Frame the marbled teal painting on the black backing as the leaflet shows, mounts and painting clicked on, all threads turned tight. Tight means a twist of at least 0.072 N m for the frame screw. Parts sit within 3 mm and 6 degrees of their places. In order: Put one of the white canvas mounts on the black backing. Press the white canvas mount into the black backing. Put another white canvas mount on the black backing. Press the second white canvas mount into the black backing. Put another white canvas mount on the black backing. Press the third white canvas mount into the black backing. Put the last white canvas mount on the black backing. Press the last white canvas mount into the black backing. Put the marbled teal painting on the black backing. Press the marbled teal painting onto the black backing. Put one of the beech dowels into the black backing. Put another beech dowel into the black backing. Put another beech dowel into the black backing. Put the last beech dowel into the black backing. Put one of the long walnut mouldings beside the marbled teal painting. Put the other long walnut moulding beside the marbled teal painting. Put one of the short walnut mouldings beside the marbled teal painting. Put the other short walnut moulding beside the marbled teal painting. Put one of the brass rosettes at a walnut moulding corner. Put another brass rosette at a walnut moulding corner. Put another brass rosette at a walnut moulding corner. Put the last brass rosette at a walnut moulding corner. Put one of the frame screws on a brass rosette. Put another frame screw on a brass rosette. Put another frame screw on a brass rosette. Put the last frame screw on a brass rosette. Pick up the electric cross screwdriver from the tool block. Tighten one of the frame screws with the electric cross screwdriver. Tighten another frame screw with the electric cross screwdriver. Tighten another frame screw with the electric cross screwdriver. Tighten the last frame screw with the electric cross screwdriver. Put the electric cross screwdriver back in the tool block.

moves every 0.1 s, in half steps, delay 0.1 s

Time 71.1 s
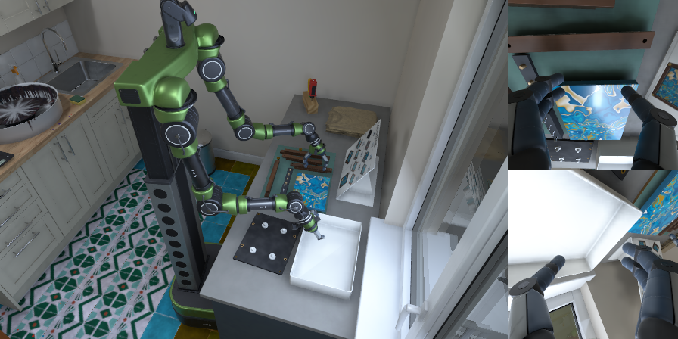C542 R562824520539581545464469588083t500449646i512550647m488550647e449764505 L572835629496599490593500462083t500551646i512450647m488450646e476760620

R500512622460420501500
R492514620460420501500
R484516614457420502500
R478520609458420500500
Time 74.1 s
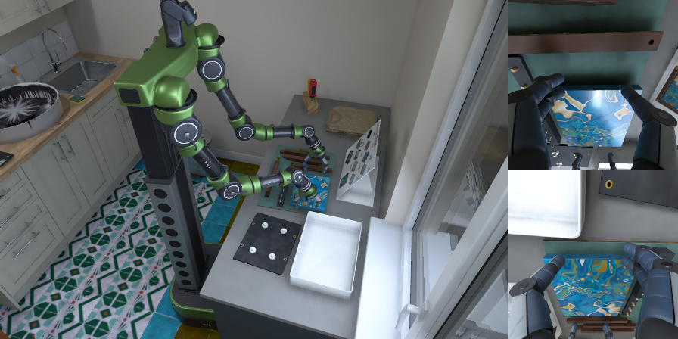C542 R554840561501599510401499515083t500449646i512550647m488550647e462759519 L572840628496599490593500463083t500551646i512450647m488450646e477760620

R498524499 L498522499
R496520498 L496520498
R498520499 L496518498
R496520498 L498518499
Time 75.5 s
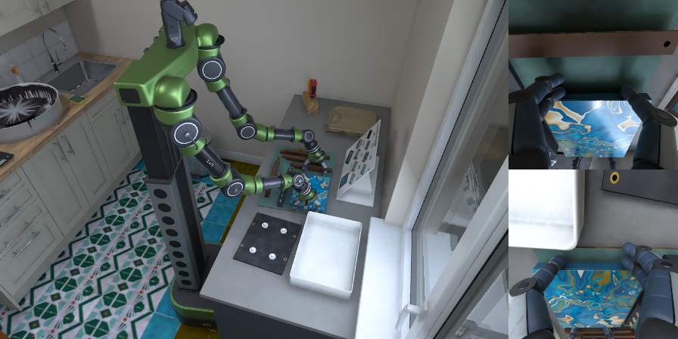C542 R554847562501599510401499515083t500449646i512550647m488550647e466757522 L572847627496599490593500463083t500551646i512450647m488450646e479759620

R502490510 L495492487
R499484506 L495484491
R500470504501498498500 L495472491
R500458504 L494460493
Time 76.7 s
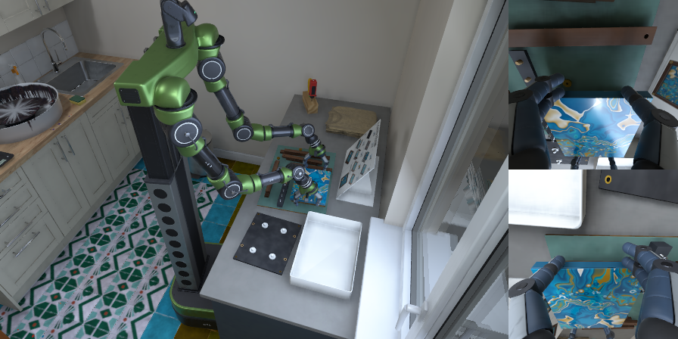C542 R554836563501600510401499515083t500449645i512550647m488550647e462759520 L572835627497600491593500464084t500551645i512450647m488450646e475761619

R500490504 L495494491
R500468504 L495470491
R500442504 L495444491
R500416504t500499501 L497418492m500500501
R499408506 L494410493t500502501
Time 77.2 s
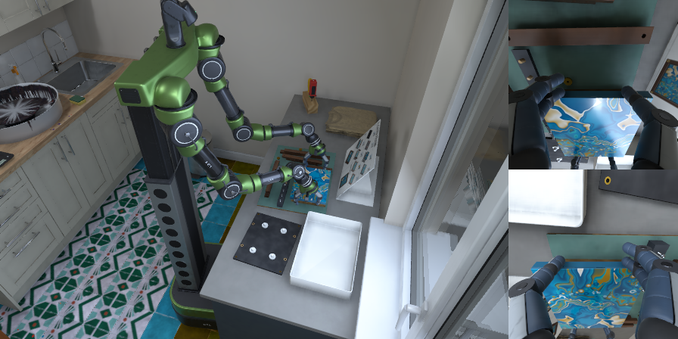C542 R554833562501600510401499515084t500449645i512550647m488550647e462759520 L572832627497600491593500464084t500551645i512450647m488450646e474761619

R499426506 L494428493
R497454505t500499500m500500499
Lt500502500
Lt500498500i500502500m500501500
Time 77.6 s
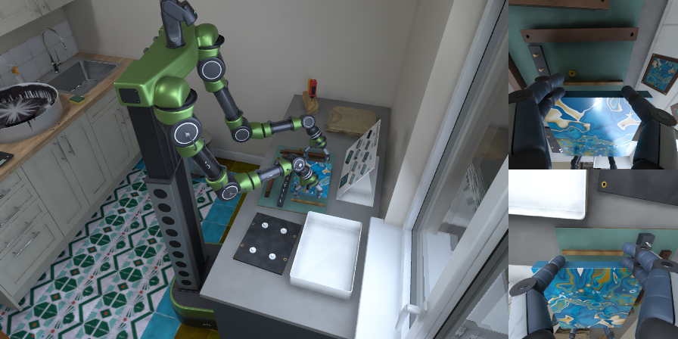C542 R554822563501600510401500515084t500449646i512550647m488550647e460760519 L572821627497600491593500464084t500551646i512450647m488450647e473761619

Lt500493500i500506500m500505500
R500494504 Lt500488499i500510500m500509499
Li500507500
Lt500496500i500502500m500505500 B498496492
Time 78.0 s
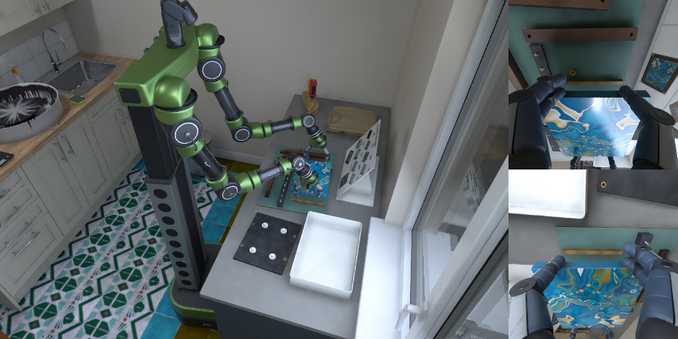C542 R554821563501600510401499515084t500449646i512550647m488551646e460760519 L572820627497600491593500464072t500544646i512457647m488454647e473761619

Rm500499501 Lt500501500i500497500m500501500 B493489479
Lt500504500i500496500m500498500 B487481464
Rt500498500 Lt500505500i500495500 B482474451
Lm500497500 B479468440
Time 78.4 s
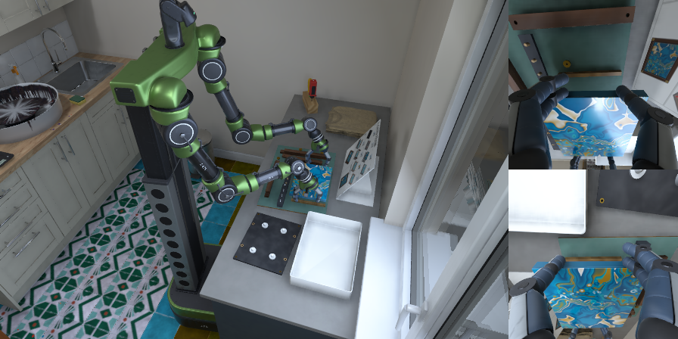C542 R551821549501600509402499521084t500449646i512550647m488551647e450760509 L573821611496599491590500457071t500544646i512456647m488456647e472762607

Rt500498499m500498500 Lt500504500i500497500m500496500 B476464431
Rt500498499 Lt500504500 B473462426
Li500498500 B472461424
B473462426
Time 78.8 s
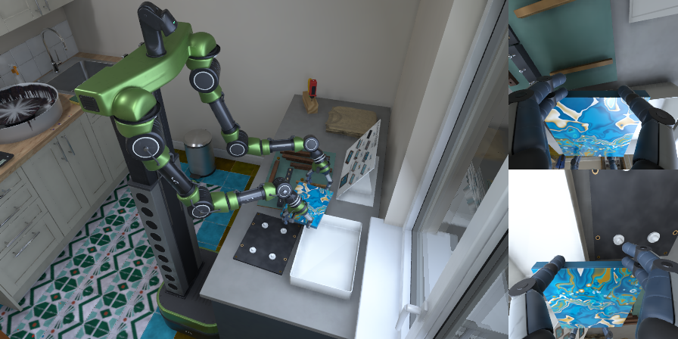C542 R535821513503600509408499538084t500449645i512550647m488550647e432760494 L568820571494600492582500442076t500546646i512453647m488454647e469761588

Rt500498500 Lt500503500m500497500 B475465431
B478469439
B483474450
B488480463
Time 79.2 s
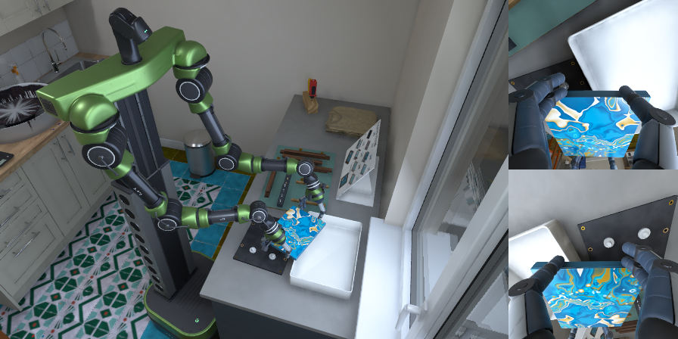C542 R507821476505599508418499558084t500448645i512550647m488550647e401760478 L552820525493600494567500426078t500548646i512451647m488453647e459761561

B493488478
Rt500499500
hold
Li500499500
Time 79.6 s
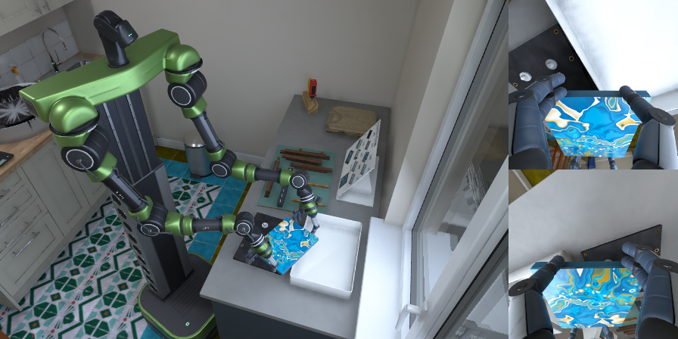C542 R499821467506599508422499562084t500448645i512550647m488549647e396760476 L546820513493600494563500422079t500548646i512451647m488453647e457761556

Rm500500501
Rm500501500
Rt500500501
hold
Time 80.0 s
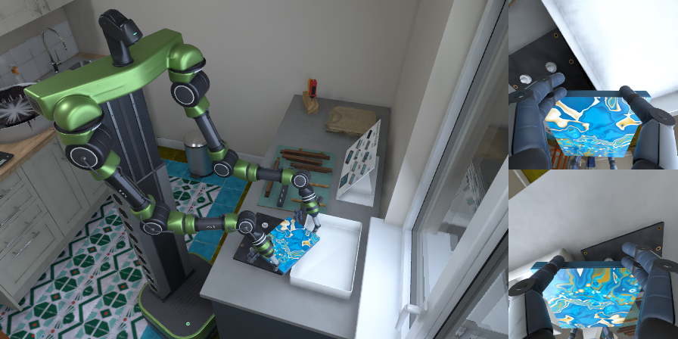C542 R500821468505600508421499562084t500448645i512550647m488550647e396760476 L548821514492600494563500422079t500548646i512451647m488453647e457761557

hold
hold
R504488511501492498500m500499500 L481492513499496502500
R501484516501484498500t500501500i500498500m500498500 L466488530499488502500
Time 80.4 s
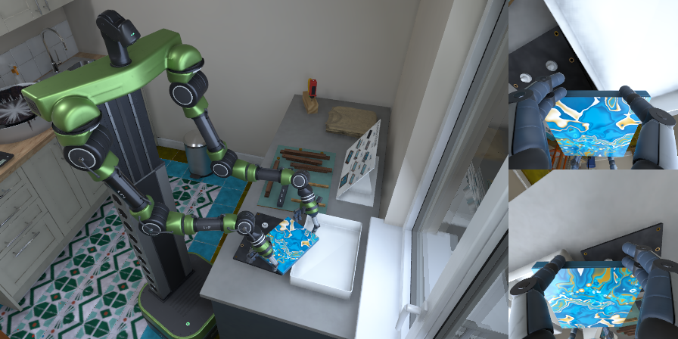C542 R500821467506600508422499562084t500449646i512550647m488550647e396760476 L547820514492600494563500422079t500548646i512451647m488452647e457761557

R489494532503478499500t500506500i500495500m500495500 L443498555499482502500
R480512548502474501500t500510499i500492500m500492500 L428516574499478502500
R474530561502472501500i500494500 L417534587499476502500
R474538565500470500500t500503500i500498500m500496500 L415544592499474502500
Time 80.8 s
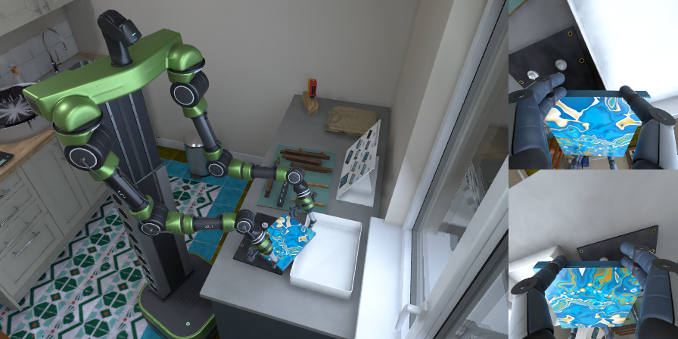C542 R498822472504600509416499554074t500455646i512544647m488547647e394761477 L540821523493599493570500429079t500548646i512451647m488452647e446764561

R475542568501470498500t500499500i500502500m500499500 L413546592499472502500
R477544569503470499500t500497500i500504500m500501500 L413548592499472502500
R477546569503472499500t500496500i500504500 L414550588501472503500
R478550565503472499500t500496500i500503500m500502500 L420554582501474503500
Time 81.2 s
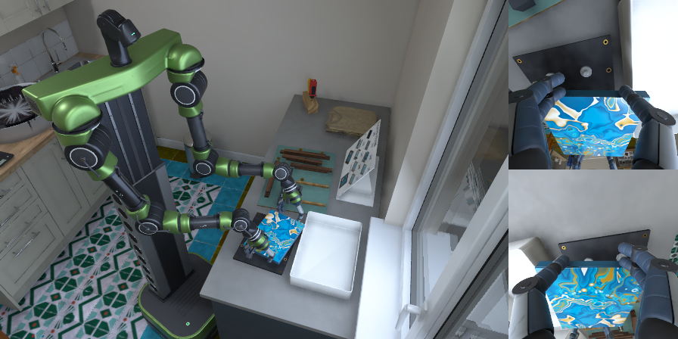C542 R494829481502600509409498540073t500455646i512545647m488546647e390762479 L528828538493599492580500440080t500548646i512451647m488451647e430765565

R486554553503476499500t500496500i500502500 L433558563501478503500
R496554538503480499500i500502500 L451558543500482500500
R502540523m500503500 L470544521
Rt500497500
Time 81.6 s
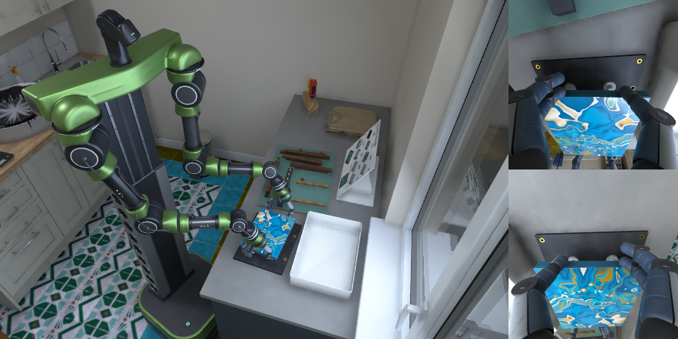C542 R492837488501600510404498530076t500454646i512548647m488546647e391761480 L519837549494599491586501450080t500548646i512451647m488451647e422765565

R503508508501496498500
Rt500497500 L493502497499500502500
hold
Rt500497500i500501500
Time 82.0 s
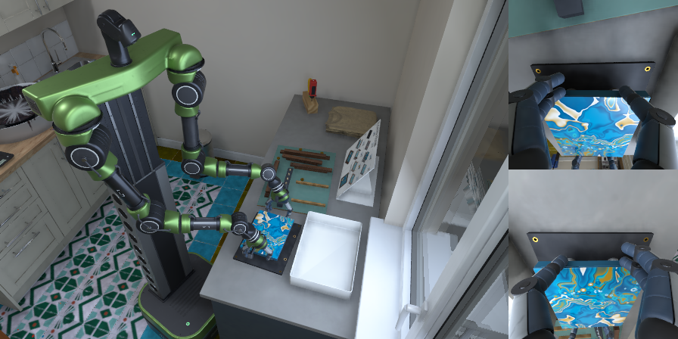C542 R492839489500600510404498528077t500453646i512548647m488547647e391761480 L518839550494599492587501451080t500548646i512451647m488451647e421765565

R502496505 L494500495
R505506504503498499500 L497510492499500502500
R508516502502498501500 L498520490500500504500
R508526502 L498528490
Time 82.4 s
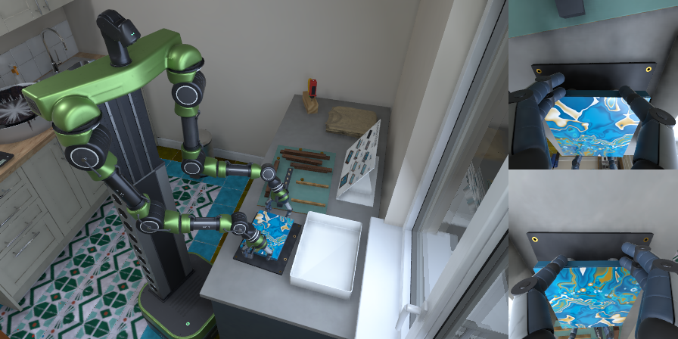C542 R492840489500600510404497528078t500453646i512549647m488547647e392761480 L518840550494599492587501451080t500548646i512451647m488451647e422765565

R508528502502498501500 L497532492
R505526504 L496530494499500502500
R505522504 L494524495
R502518505 L494520495
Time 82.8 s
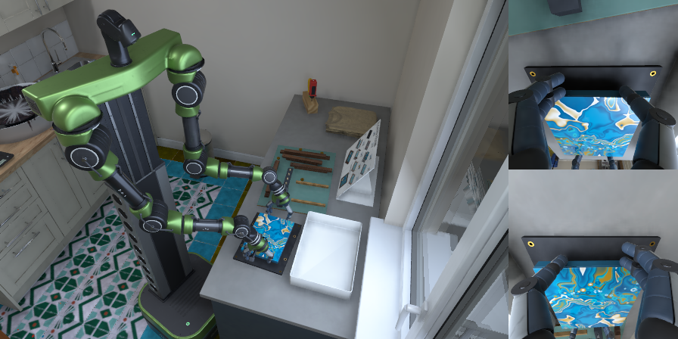C542 R493844488499599510404496527078t500453646i512549647m488547647e395760480 L519844549493599492588503452080t500548646i512451647m488451647e424765565

R502514505 L494518495
R502510505
hold
hold
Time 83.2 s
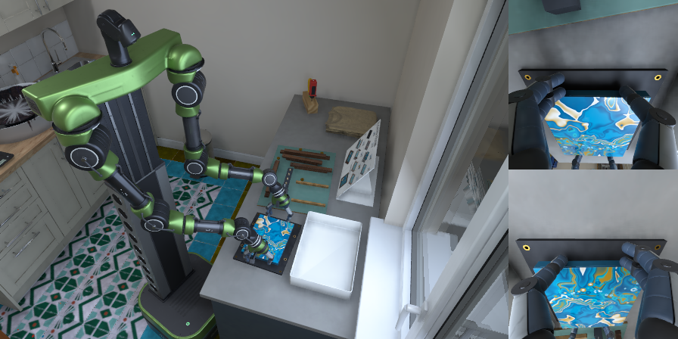C542 R493848488499599510404496527078t500453646i512549647m488547647e397759480 L518847549493599492588503452080t500548646i512451647m488451647e425765565

hold
hold
R498494499 L497498501
R497494492 L500498509
R494488489 L501490512
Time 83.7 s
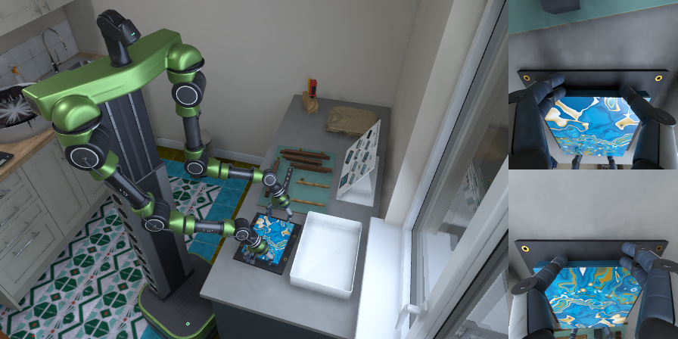C542 R493848488499599510404496527078t500452646i512549647m488547647e396760480 L519848549492599492588503452080t500548646i512451647m488451647e425765565

R494482489498502499500 L501480512503500499500
R495476496496504500500t500498500i500501500m500502500 L498472504504500495500t500502500i500499500m500499500
R499472506491508500500 L494468493507500494500
R508474526489510499500m500501500 L488474474508502493500
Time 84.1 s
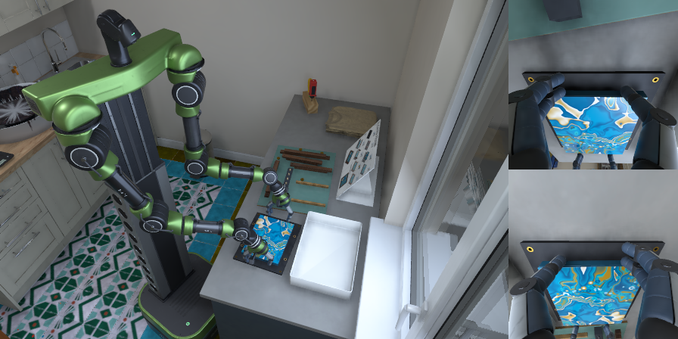C542 R493845487499600509404497528082t500450646i512549647m488549647e395760480 L519845551493600493588503452082t500550646i512451647m488451647e424765565

R514482544487514499500 L481482456509502491500
R519494562487514500500 L471496444510502489500
R517506572488514501500 L466506440509500491500
R512514559 L471516453
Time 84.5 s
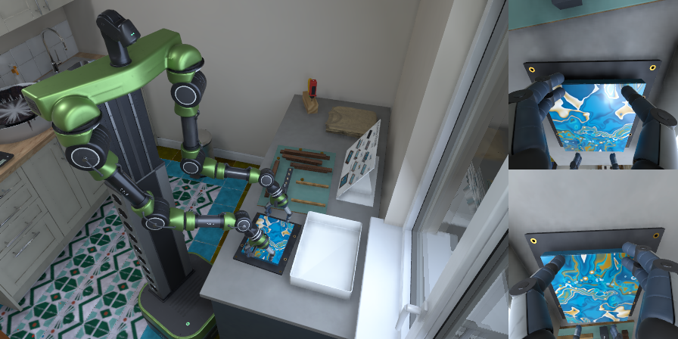C542 R495843492500600504406499534083t500449646i512550647m488550647e397759483 L517842546497600497587501451083t500551646i512450647m488450647e420765566

R504520535 L481522474504500495500
R500524513 L490524489501500498500
R497526505 L494522495
R495526502 L495522497
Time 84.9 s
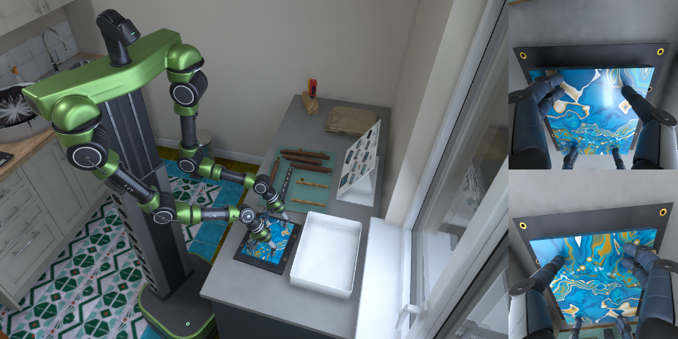C542 R497845499500600500407500538084t500449646i512551647m488551646e404756487 L514845540500600501587500451084t500551646i512449647m488450646e419764568

Ri500499500
Li500501500
hold
Rm500499501
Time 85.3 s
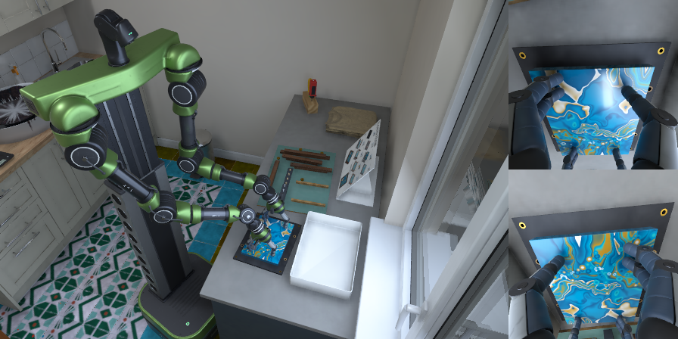C542 R497845499500600500407500537085t500449645i512551646m488551646e404756487 L514845540500600501587500451085t500551646i512449646m488449646e419765567

Ri500499501
R495520502 L495518497i500502501
R496502503 L495498497
R496478503 L495474497t500501500
R497454501i500499501m500499501 L495450497
R498436499t500501500 L498432499
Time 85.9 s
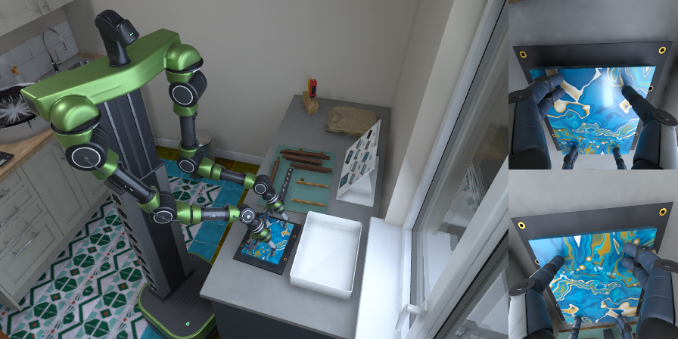C542 R497844499499600500407499538084t500448646i512550647m488550647e402757487 L514844540499600501587501451084t500552646i512450647m488450647e417765568

R494444499m500501500 L495444502i500499500
Ri500501500m500501500 Lt500499500
R494486499 L496486500
hold
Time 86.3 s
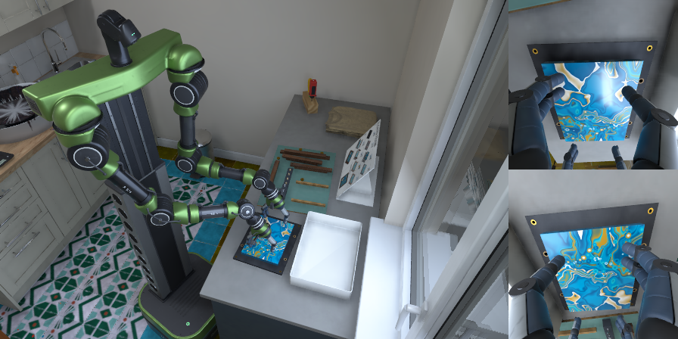C542 R496836499500600500407500538083t500449646i512550647m488550647e399758486 L513836540500600500587500451084t500551646i512450647m488450647e415764568

L500498500
hold
hold
R496498500 Lt500504501i500496501m500496501
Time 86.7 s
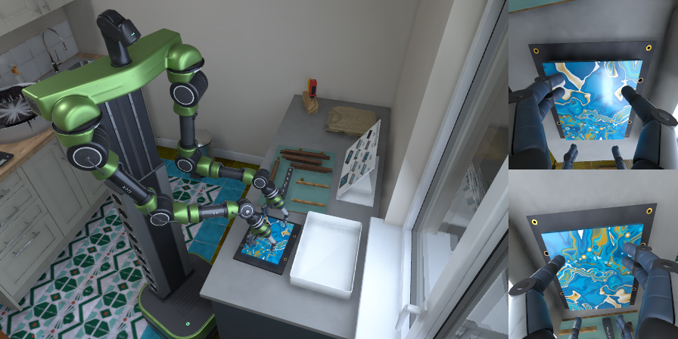C542 R497836499499600500407499538084t500449646i512550647m488550647e399758486 L514836540500600500587500451084t500551646i512450647m488450647e415764568

Lt500512501i500489501m500489501
Lt500518501i500484501m500481501
Lt500517500i500483500m500481499
Lt500513499i500486499m500487499
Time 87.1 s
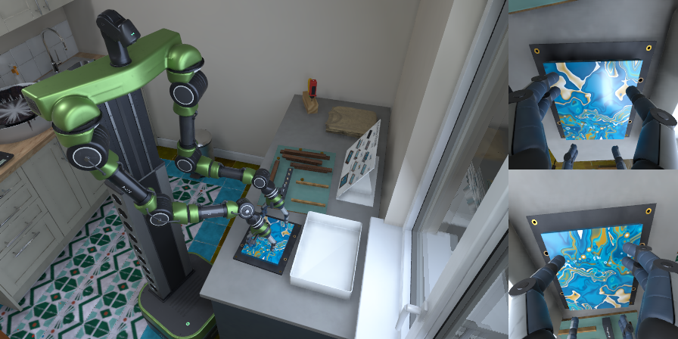C542 R496836499499600500407499538084t500449646i512550647m488550647e399758486 L513835540500600500587500451112t500565647i512437648m488435648e415764568

Lm500494499
Li500497499
hold
R493498497500502500500 L498498504t500496500i500504500m500504500
R475498477504514502500 L505498527500494500500t500488500i500511500m500512500
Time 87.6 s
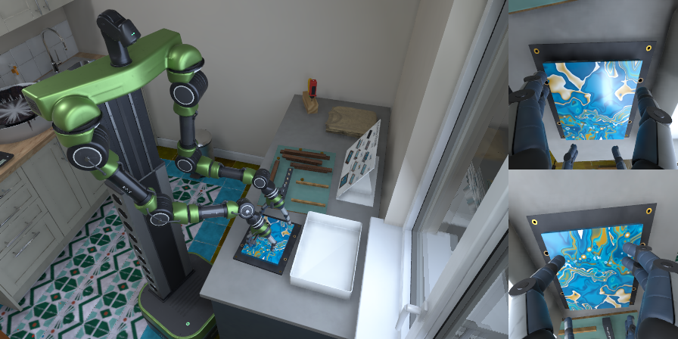C542 R496836499499600500407499538084t500449646i512550647m488550647e399758486 L514836540500600500587500451126t500575646i512427647m488426647e415764568

R453498454506528505500 L513500557500490500500i500511500
R425500429512542508500 L521502592500486500500t500490499i500510499m500510499
R404500413515552509500 L525504616501486498500t500490499i500510499m500510499
R390500404517556510500 L529504631501486498500t500489500i500510500m500511500
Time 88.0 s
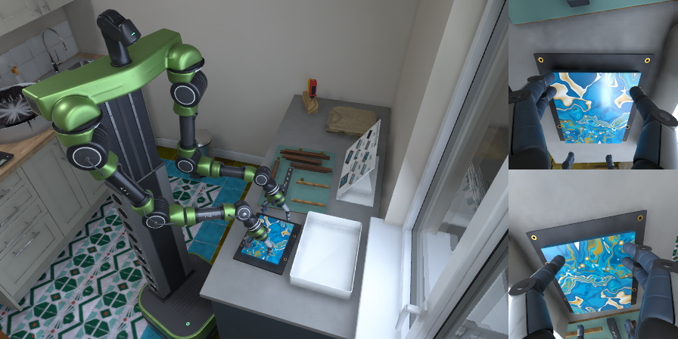C542 R489836492497600505414495551084t500449646i512550647m488550647e391761482 L516836549500600500590500456104t500561646i512440647m488440647e416764566

R384498403517558510500 L530506638501488498500t500488500i500511500m500512500
R381498404517558510500 L531508641502488501500t500488499i500512499m500512499
R381496406517558510500 L533508641502486501500t500489495i500511496m500512495
R380496408517558510500 L533510641502486501500t500488489i500512490m500512489
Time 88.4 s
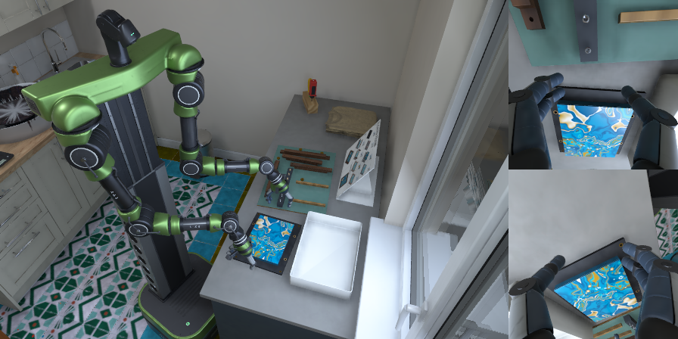C542 R472836477495599516434485574084t500449646i512550647m488550647e375765478 L521837570500600499593500462076t500547645i512454646m488454646e423765563

R379492410515558509500 L533510641503486499500t500487485i500513485m500513485
R376490411515560509500 L531508641503486499500t500488489i500511488m500511489
R375488413515562509500 L531508641503484499500t500489494i500510493m500510494
R375486413513562510500 L531506641502484501500t500490498i500510498m500510498
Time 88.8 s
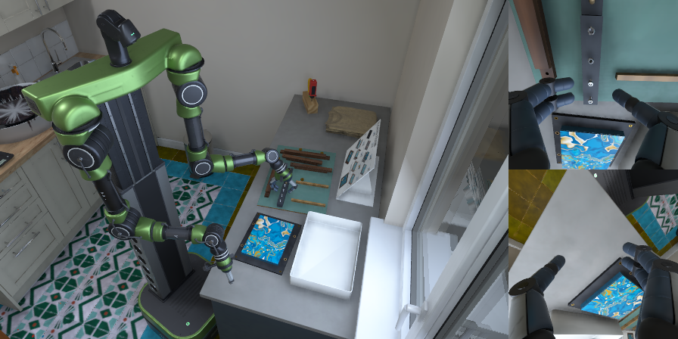C542 R453835463498596526461475589084t500449646i512550647m488550647e361765478 L527839592500600500595500469045t500532631i512469632m488470632e433765566

R377486413513564510500 L531506641502486501500t500489499i500511499m500513499
R377484413512564512500 L531506641502486501500t500491500i500509500m500508500
R377482413512566512500 L531506641501488498500t500493497i500504498m500504498
R377482413512568512500 L531508641501486498500t500497500i500503500m500503500
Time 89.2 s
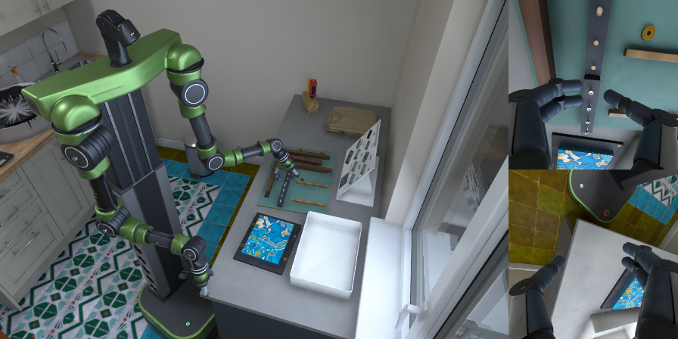C542 R437833452503594533491467594084t500449646i512550647m488550647e354765481 L532840611500600500597500476024t500521630i512479631m488481631e443764572

R375482413511568514500 L531508636501486498500t500496498i500503499m500503499
R374482414511570514500 L526510618502486501500t500489494i500509497m500509497
R374480416512570512500 L519512595502488501500t500499500i500501500m500501500
R369480421512570512500 L511510561t500494497i500505498m500505498
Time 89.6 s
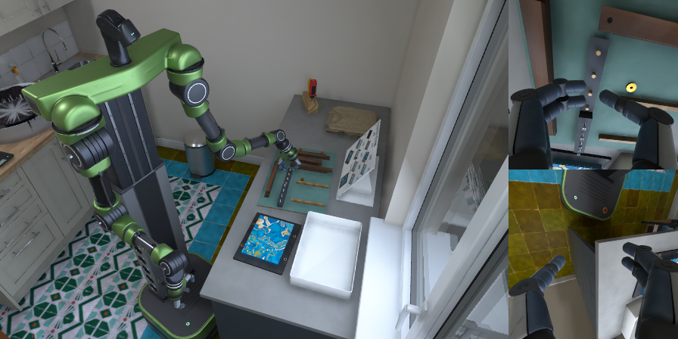C542 R415829437511592538532461586084t500449646i512550647m488550647e351764489 L537842634500600500599500484009t500512626i512486629m488487629e457759587

R365480425511570510500 Lt500505504i500499502m500498502
R362480433511570510500
R358480440509572509500
R357478448506572510500
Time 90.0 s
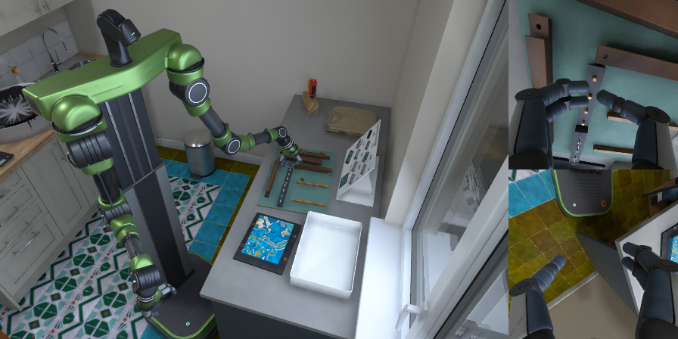C542 R395826426522590538563458565084t500449646i512550647m488550647e356764493 L539843640500600500599500487012t500515629i512486630m488486630e460758589

R355476456503572508500
R353474469501574507500
R352472477497574507500
R349470488494574508500
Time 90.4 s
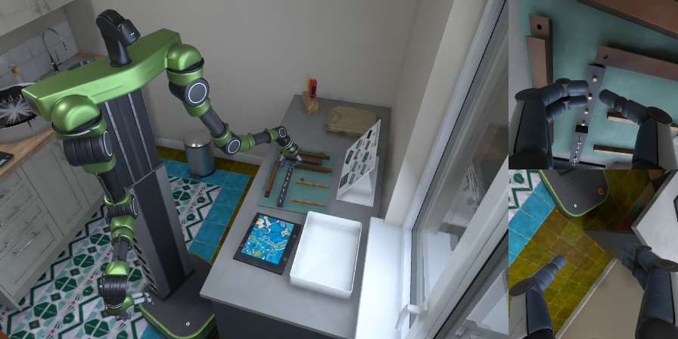C542 R374822419533590529584458535084t500449646i512550647m488550647e363764495 L539843640500600500599500487014t500516629i512486630m488485630e460758589

R349468497491574509500
R350466509489576510500
R353466517488576512500
R353466526485578513500
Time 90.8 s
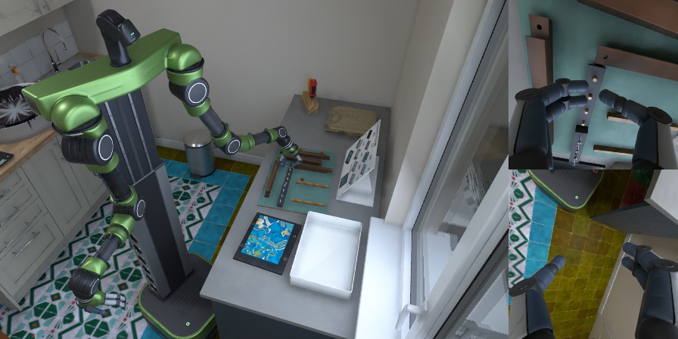C542 R351817419538592510593462500084t500449646i512550647m488550647e369763496 L539843640500600500599500487014t500516629i512486630m488485630e460758589

R356464534482578514500
R361464541482578516500
R370466545482574516500
R387470542482566516500
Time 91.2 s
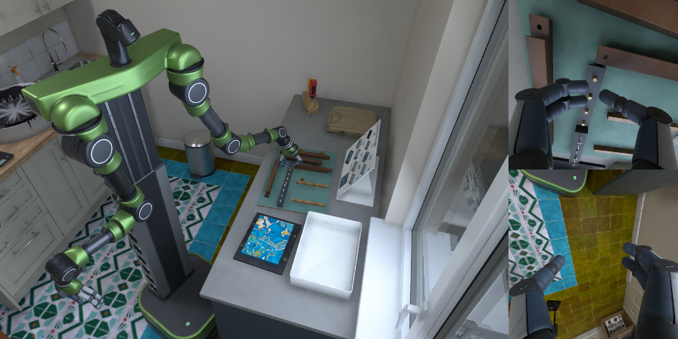C542 R329811423531594486587466465084t500449646i512550647m488550647e376763495 L539843640500600500599500487014t500516629i512486630m488485630e460758589

R405476537484556515500
R437484526489538510500
hold
hold
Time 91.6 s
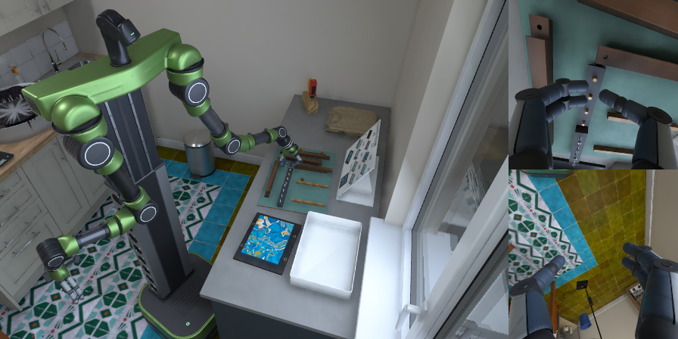C542 R316807429519594471576467444084t500449646i512550647m488550647e380763493 L539843640500600500599500487014t500516629i512486630m488485630e460758589

hold
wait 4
R496502498
R495504497 L501498498
hold
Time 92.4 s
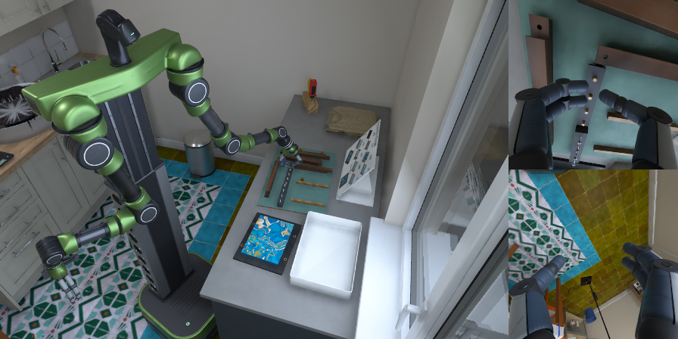C542 R315807429517594470575468442084t500449646i512550647m488550647e380763493 L539843640500600500599500487014t500516629i512486630m488485630e460758589

R496502498
L498498499
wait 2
L497512501
L497526501
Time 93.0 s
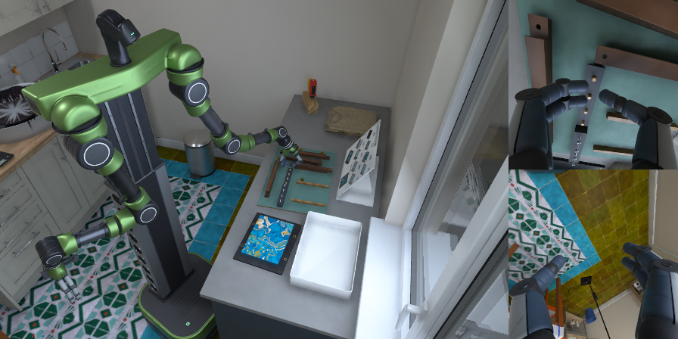C542 R314808429517594470575468442084t500449646i512550647m488550647e380763493 L539843640500600500599500487014t500516629i512486630m488485630e460757589

L497538501
L497542501
L498536499
L498530499
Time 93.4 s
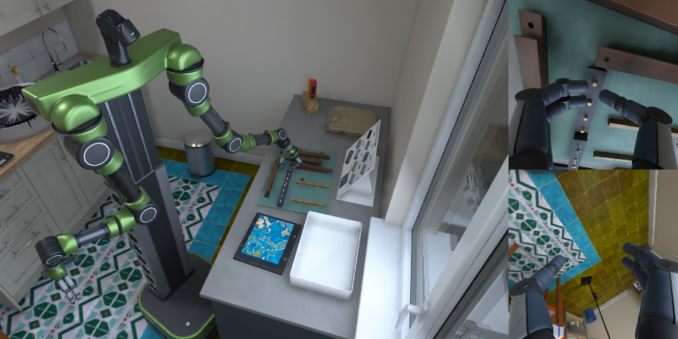C542 R314808429517594470575468442084t500449646i512550647m488550647e380763493 L539849640500600500599500487014t500516629i512486630m488485630e463756592

L498518499
hold
hold
hold
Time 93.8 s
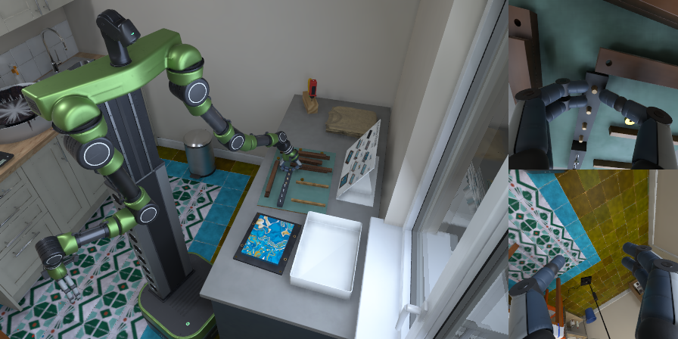C542 R314808429517594470575468442084t500449646i512550647m488550647e380763493 L539852640500600500599500487014t500516629i512486630m488485630e464755593

hold
Lt500495500i500505500m500505500
hold
Lt500495500i500505500
Lt500495500i500505500m500505500
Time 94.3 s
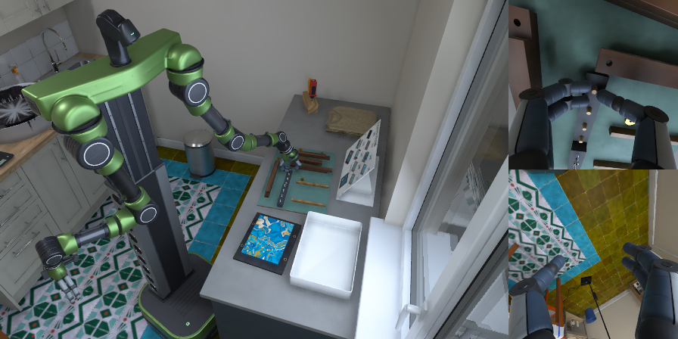C542 R314808429517594470575468442084t500449646i512550647m488550647e380763493 L539852640500600500599500487006t500512629i512489631m488489630e464755593

Lt500495500i500505500m500505500
Lt500501500i500499500m500505500
Lt500500499i500501499m500499500
Lm500498500
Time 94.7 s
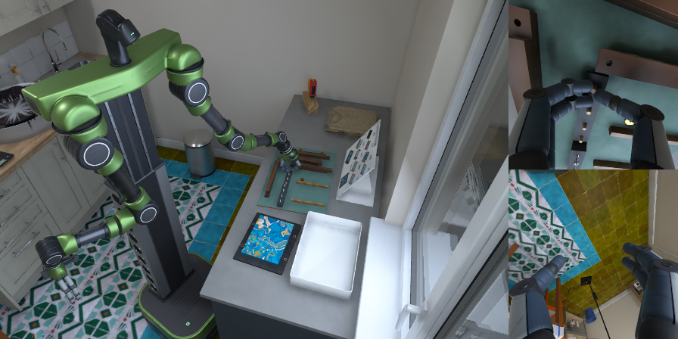C542 R314808429517594470575468442084t500449646i512550647m488550647e380763493 L539852640500600500599500487001t500511629i512491631m488494630e464755593

L498492499
L498480499t500499500
L498466499
L498454499
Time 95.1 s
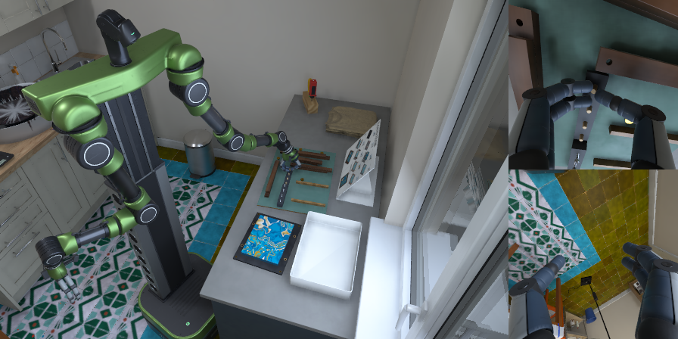C542 R315807429517594470575468442084t500449646i512550647m488550647e380763493 L539851640500600500599500487002t500510629i512491631m488492630e463755592

L498456499
hold
L498484499
hold
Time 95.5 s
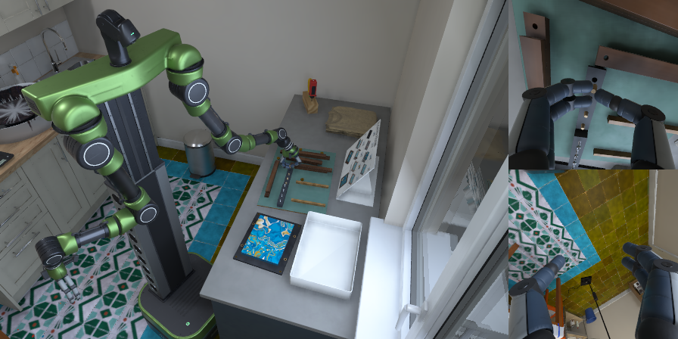C542 R314808429517594470575468442084t500449646i512550647m488550647e380763493 L539845640500600500599500487002t500510629i512491631m488492631e460757590

hold
hold
L481490475500512500500
L462482449502526501500
L448472414504538502500
